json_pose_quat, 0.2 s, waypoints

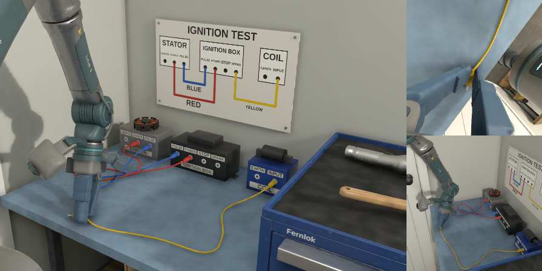R 413 189 811, -33 -14 -93, -86 -36 36, 9. Base. Camera -113 -529 1351, 76 54 -36, 59 -81 3
{"arm": {"position": [0.413, 0.189, 0.811], "rotation": [0.153, 0.818, -0.546, -0.100], "gripper": 0.009}, "base": [0.000, 0.000, 0.000]}

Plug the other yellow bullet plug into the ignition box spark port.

{"arm": {"position": [0.416, 0.189, 0.832], "rotation": [0.140, 0.813, -0.558, -0.093], "gripper": 0.006}}
